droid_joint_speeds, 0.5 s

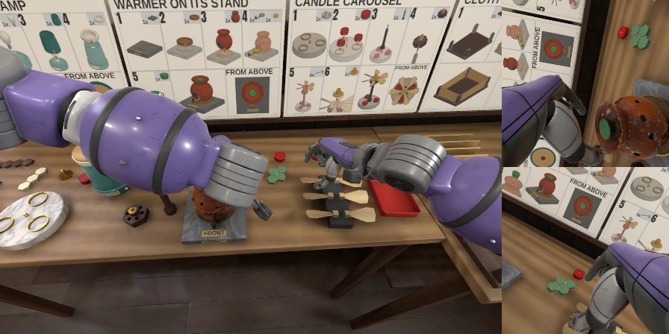R joints 50 60 -50 123 38 -50 53, 469 -151 333, 14 28 -95, 96 19 20, 39, tips 15 9 124, 14 84 126, 7 43 74, -10 40 66. L joints 107 23 -112 124 36 -104 73, 441 94 366, 22 61 -76, -95 31 -3, 41, tips 16 -7 125, 15 -82 125, 7 -44 74, -10 -40 66. Torso joints 504. Base. Head 0 48. Camera 120 0 737, 67 0 -74, 0 -100 0

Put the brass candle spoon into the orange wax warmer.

[-0.01, 0.00, -0.01, -0.01, 0.00, 0.01, 0.00, 0.60, 0.000, 0.000, 0.000, 0.000, 0.000, 0.000, 0.000, 0.000, 0.000, 0.000, 0.000, 0.000, 0.06, 0.40, 0.32, 0.20, 0.25, 0.23, 0.19, 0.58, -0.001, -0.006, 0.000, 0.000, 0.000, 0.000, 0.000, 0.000, 0.000, 0.000, 0.000, 0.000, 0.003, 0.000, 0.000, 0.000, 0.00, 0.00]
